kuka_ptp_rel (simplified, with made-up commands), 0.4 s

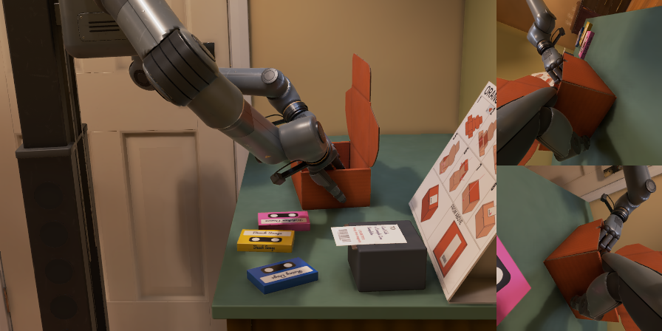R joints 29 59 -77 104 24 -7 -19, 494 -111 31, 55 7 -83, -3 100 7, 4, tips 17 37 123, 24 56 124, 6 57 124, -14 59 120. L joints -3 25 -24 104 60 -47 -88, 497 100 29, 53 -15 -84, 1 98 -18, 22, tips 17 -28 123, 25 -65 124, 6 -68 125, -14 -68 121. Torso joints 770. Base. Camera 243 -1475 544, 4 95 -31, 100 -6 -4

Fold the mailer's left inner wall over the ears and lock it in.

R: GRIP(0.0)
L: PTP_REL {A1 -0.14, A2 -0.10, A3 -0.63, A4 0.73, A5 -3.91, A6 -0.45, A7 2.30}
L: GRIP(24.7)
